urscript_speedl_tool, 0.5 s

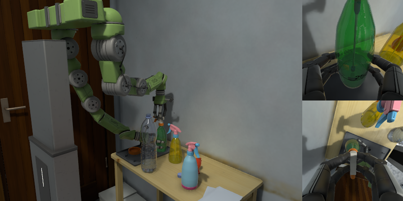R 58 443 1470, 1 100 -1, -46 0 -89, 9, tips 19 -10 146, 18 15 146, -18 13 145, -18 -12 145. L 63 617 1469, 95 29 8, 9 -1 -100, 66, tips 18 43 146, 18 -39 142, -18 -40 140, -18 44 146. Base. Camera 681, 0 22 98, 100 1 0

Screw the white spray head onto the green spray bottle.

speedl(in_tool([0.006, -0.008, 0.001, -0.02, -0.01, 1.60]), a=5) # right
rq_move(255) # right
set_thumb([0.000, 0.000, 0.000]) # right
set_index([0.000, 0.000, 0.000]) # right
set_middle([0.000, 0.000, 0.000]) # right
set_ring([0.000, 0.000, 0.000]) # right
speedl(in_tool([0.000, 0.000, 0.000, 0.00, 0.00, 0.00]), a=5) # left
rq_move(150) # left
set_thumb([0.000, 0.000, 0.000]) # left
set_index([0.000, 0.000, 0.000]) # left
set_middle([0.000, 0.000, 0.000]) # left
set_ring([0.000, 0.000, 0.000]) # left
set_base([0.000, 0.000, 0.000])
